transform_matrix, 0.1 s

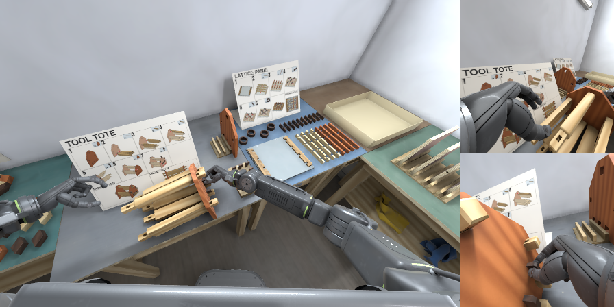R 471 112 74, -25 81 -54, 95 30 1, 0, tips 13 32 104, 13 48 105, 6 37 56, -8 35 50, -18 32 45. L 332 383 225, 14 -74 -66, -99 -5 -15, 39, tips 13 -13 104, 20 -65 106, 5 -65 105, -8 -34 55, -18 -33 50. Base. Camera 128 4 671, 63 1 -78, 2 -100 0
right matrix: -0.166 0.953 -0.252 0.471 0.510 0.302 0.806 0.112 0.844 0.005 -0.536 0.074; gripper: 0.000; thumb: 0.013 0.032 0.104; index: 0.013 0.048 0.105; middle: 0.006 0.037 0.056; ring: -0.008 0.035 0.050; little: -0.018 0.032 0.045
left matrix: -0.083 -0.987 0.138 0.332 -0.669 -0.048 -0.742 0.383 0.739 -0.155 -0.656 0.225; gripper: 0.039; thumb: 0.013 -0.013 0.104; index: 0.020 -0.065 0.106; middle: 0.005 -0.065 0.105; ring: -0.008 -0.034 0.055; little: -0.018 -0.033 0.050
base: 0.000 0.000 0.000

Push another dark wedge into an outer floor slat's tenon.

right matrix: -0.162 0.955 -0.249 0.472 0.515 0.297 0.804 0.111 0.842 0.002 -0.540 0.073; thumb: 0.014 0.036 0.103; index: 0.014 0.045 0.104; middle: 0.006 0.037 0.057; little: -0.017 0.033 0.045
left matrix: -0.083 -0.987 0.138 0.332 -0.670 -0.047 -0.741 0.383 0.738 -0.154 -0.657 0.225
